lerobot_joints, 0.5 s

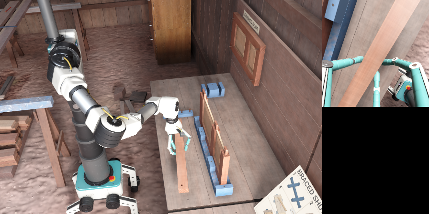R joints 68 60 -96 117 61 -71 -111, 503 -275 841, 10 -2 -100, -99 10 -10, 42, tips 0 -40 199, 20 12 197, -14 12 197. Torso joints 442. Base. Camera 379 -1345 1972, 4 79 -62, 99 -9 -5
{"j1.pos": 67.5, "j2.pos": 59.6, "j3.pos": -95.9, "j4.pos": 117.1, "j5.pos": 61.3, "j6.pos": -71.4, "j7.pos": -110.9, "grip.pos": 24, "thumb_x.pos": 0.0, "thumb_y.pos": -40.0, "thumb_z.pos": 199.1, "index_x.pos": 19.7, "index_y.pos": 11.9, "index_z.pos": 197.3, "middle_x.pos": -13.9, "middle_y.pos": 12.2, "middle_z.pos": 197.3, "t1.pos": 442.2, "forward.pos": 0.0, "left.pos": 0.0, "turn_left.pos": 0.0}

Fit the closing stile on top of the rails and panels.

{"j1.pos": 68.5, "j2.pos": 67.1, "j3.pos": -95.7, "j4.pos": 132.4, "j5.pos": 36.2, "j6.pos": -71.9, "j7.pos": -99.8, "grip.pos": 15, "thumb_x.pos": 0.0, "thumb_y.pos": -16.6, "thumb_z.pos": 194.6, "index_x.pos": 21.4, "index_y.pos": -0.3, "index_z.pos": 195.3, "middle_x.pos": -14.8, "middle_y.pos": -5.2, "middle_z.pos": 194.3, "t1.pos": 443.4, "forward.pos": 0.0, "left.pos": 0.1, "turn_left.pos": 0.0}
